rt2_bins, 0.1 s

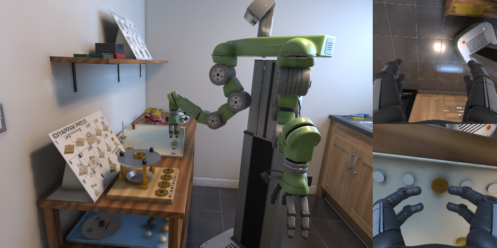R 198 -487 907, 0 -1 -100, 47 88 0, 46, tips 18 -31 131, 18 31 131, -18 30 131, -18 -31 131. L 357 410 950, 0 0 -100, -61 -79 0, 126, tips 18 74 147, 18 -74 146, -18 -74 147, -18 74 147. Base. Camera 949 711 1378, -56 -79 -26, -82 57 4

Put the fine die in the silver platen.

0 128 131 127 128 128 125 160 128 128 128 128 128 128 128 128 128 128 128 128 128 128 128 128 128 128 0 128 128 128 128 128 128 128 128 128 128 128 128 128 128 128
